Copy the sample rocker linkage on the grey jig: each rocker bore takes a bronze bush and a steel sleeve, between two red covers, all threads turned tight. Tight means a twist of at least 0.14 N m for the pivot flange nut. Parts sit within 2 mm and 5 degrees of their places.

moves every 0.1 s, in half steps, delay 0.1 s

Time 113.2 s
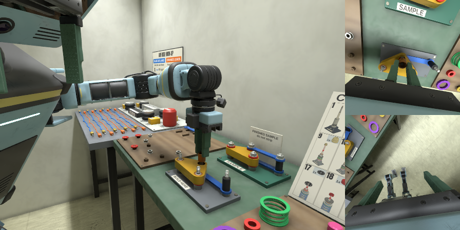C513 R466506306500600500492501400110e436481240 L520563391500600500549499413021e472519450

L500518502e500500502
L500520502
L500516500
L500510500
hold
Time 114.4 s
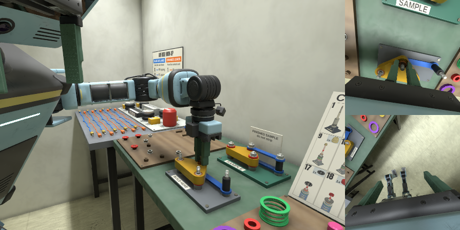C513 R466506306500600500492501400110e436481240 L520569391500600499549499413021e472521451

hold
hold
L500494500
L500482500
L500470502
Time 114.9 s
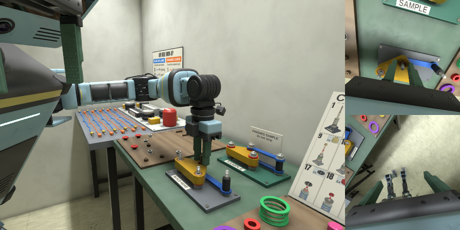C513 R466506306500600500492501400110e436481240 L520568391500600499549499413030e472521451

L502462504
L506464519500500500497
L511474546
L517486573
L521494591e477496543
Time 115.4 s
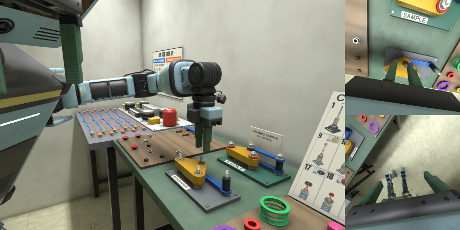C513 R466506305500600501492501400110e436481240 L522559398500600500548499413027e470517453

L524500598e475494543
L526500602
L524502602
L524500602
L524504602
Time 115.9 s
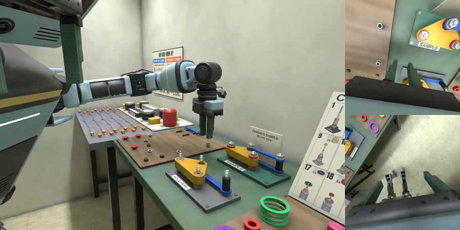C513 R466506306500600501492501400110e436481240 L528559426500600499548499413027e464517464

L524508600
L521518589e488504515
L517532573e488506513
L512538550
L505534525
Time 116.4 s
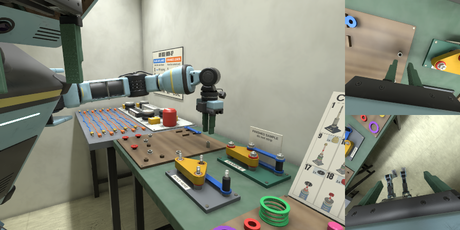C513 R466506306500600501492501400110e436481240 L534565449500600499549499413027e460519469

L503522508
hold
L500502500
hold
hold
L500508500
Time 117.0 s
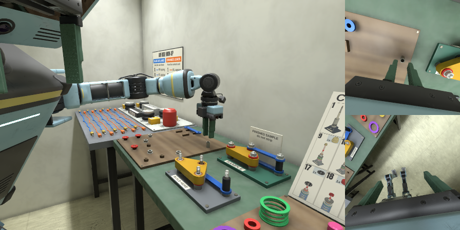C513 R466506306501600500492501400110e436481240 L534569451501600500549499413027e460521470

L500518500
L500528500
L500532500
L500522500
L500510500
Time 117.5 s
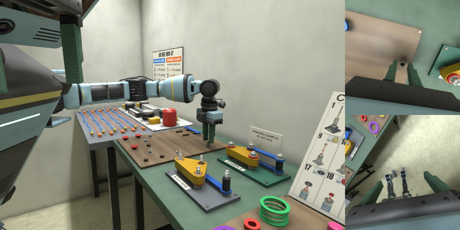C513 R466506306500600500492501400110e436481240 L534575451501600500549499413027e460523470

hold
L500502498
L500500498500500500473
L500500500
hold
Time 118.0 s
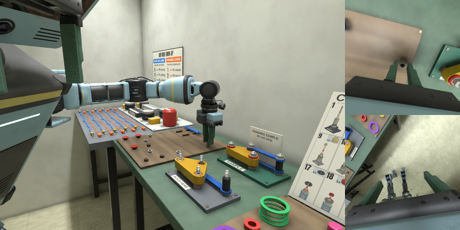C513 R466506306500600500492501400110e436481240 L534575451501600500549499413018e460524470

hold
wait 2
L500486500
L498468498
L497442490
L496426479
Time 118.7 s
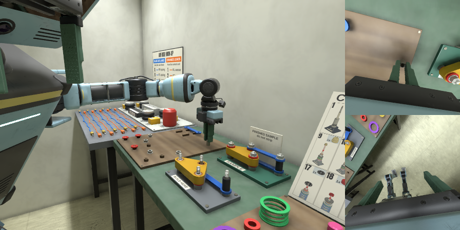C513 R466506306500600500492501400110e436481240 L534572451501600500549499413014e460523470

L491428457e507464489
L484444434
L479466411
L474484396
L475496392
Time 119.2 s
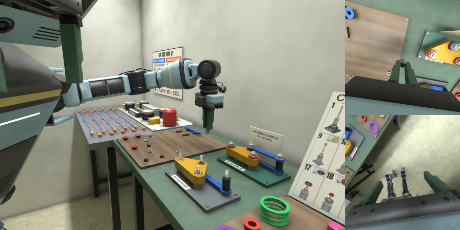C513 R466506306500600500492500400110e436481240 L531556437501600500549499413014e461516467

L475500392e522496468
L473500390e522494464
L475500392e525494457
L476500398e526494453
L477502407
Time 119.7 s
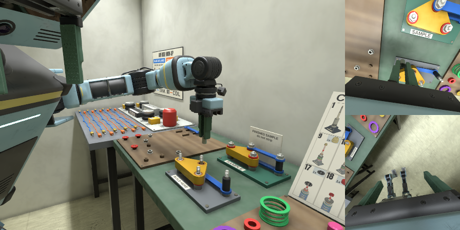C513 R466506306500600500492500400110e436481240 L524556407501600500549500413014e468515458

L484508436
L492508463
L496506483
hold
hold
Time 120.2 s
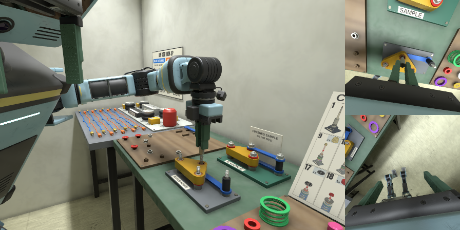C513 R466506306500600500492501400110e436481240 L520557391500600500549500413014e472515450

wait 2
L502502502
L502508500
L500514500
L500520500
L500520500
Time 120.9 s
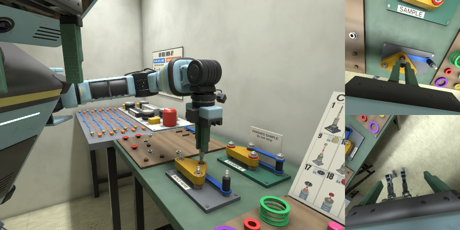C513 R466506306500600500492501400110e436481240 L520559391500600500549499413014e472516450

L500522500
L500522502
L500518500
L500514500
L500518500
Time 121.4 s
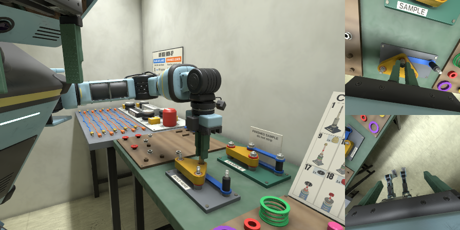C513 R466506306500600500492501400110e436481240 L520564391500600499549499413014e472519451

L500520500
L500516500
L500510500
hold
L500502500
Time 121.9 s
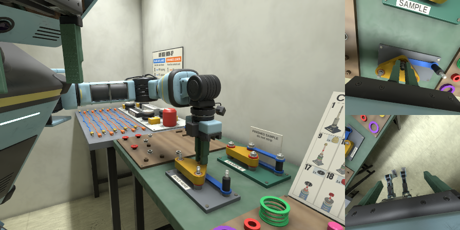C513 R466506306500600500492501400110e436481240 L520568391500600500549500413014e472521451

hold
hold
L500498500500500500510
L500498500500500500509
hold
hold
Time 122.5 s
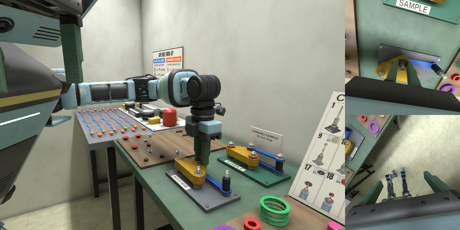C513 R466506306500600500492501400110e436481240 L520568391500600500549499413023e472521451

hold
L500490500
L500476500e498482502
L498464502
L491462507500500500517
L475470523
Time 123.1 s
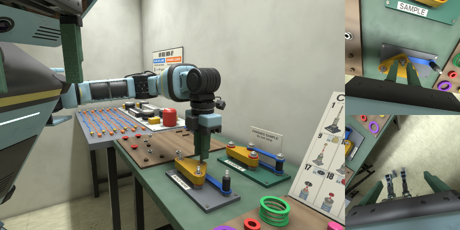C513 R466506306500600501492501400110e436481240 L520563392501600500549499413026e471518451

L456480543
L438492559
L428498566
L423500567e442500578
L423500569
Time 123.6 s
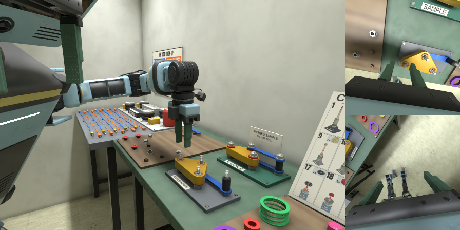C513 R466506306500600501492501400110e436481240 L505559405501600499549499413040e463518466

L423500571
L423500571
L423500569
L423500569
L425500569
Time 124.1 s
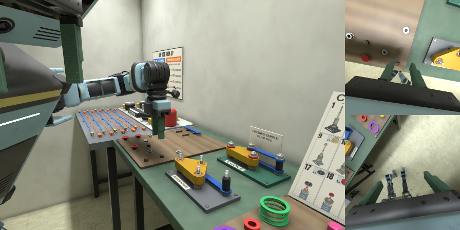C513 R466506306500600501492501400110e436481240 L484559425501600500549499413040e443519485

L425502569
L425508569
L428518566
L441530551
L459540535
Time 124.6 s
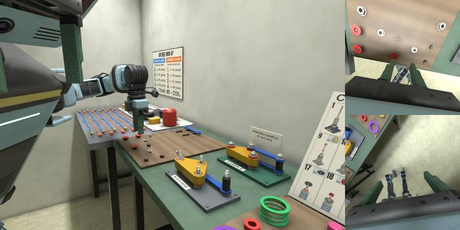C513 R466506306500600501492501400110e436481240 L464562443501600500549499413040e414521498

L477540521
L491530509
L498516502
hold
hold
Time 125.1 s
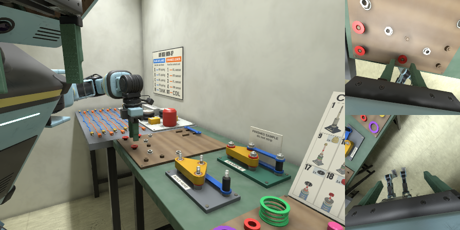C513 R466506306500600501492501400110e436481240 L459570447501600500549500413040e403522500

hold
L502508500
L502518500
L502524500
L500528500
L500526500
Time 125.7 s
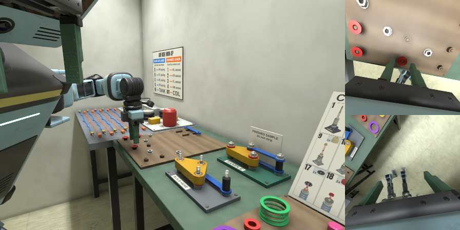C513 R466506306500600500492501400110e436481240 L460573447501600500549500413040e403522500

L500520500
L500512500
L500506500
hold
hold
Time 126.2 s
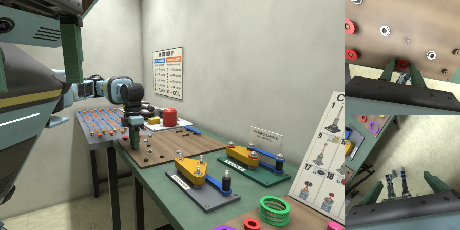C513 R466506306500600500492501400110e436481240 L460578447501600500549500413040e403523500

L500500500500500500460
hold
hold
hold
hold
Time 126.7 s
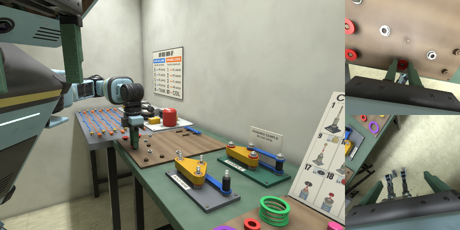C513 R466506306500600500492501400110e436481240 L460578447501600500549500413027e403523500

hold
L500488500
L500474498
L505452495
L514436488
L530436471
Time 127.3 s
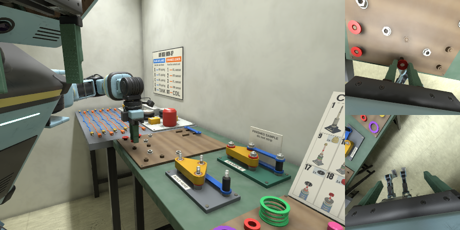C513 R466506306500600500492501400110e436481240 L460570446501600500549500413027e404522500

L544446453
Re500500500 L558468439e602488474
L567486428e609484463
L570494424
L570500424
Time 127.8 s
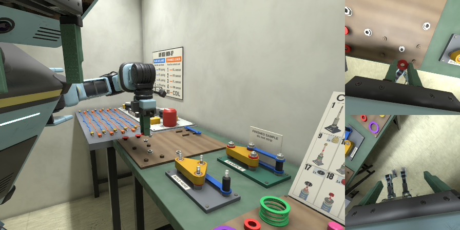C513 R466506306501600500492500400110e436481240 L475560431500600500549500413027e428520494

L572502424
L572502424
L569500426e576494437
L569500426e571488430
L565502431
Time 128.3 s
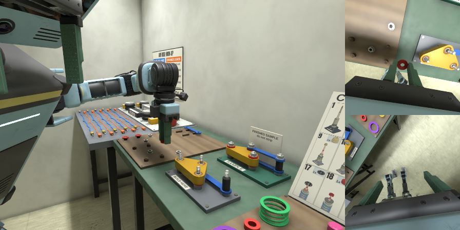C513 R466506306500600500492500400110e436481240 L494560410500600500549500413027e453518477

L556508440
L537514460
L521514478
L509510493
hold
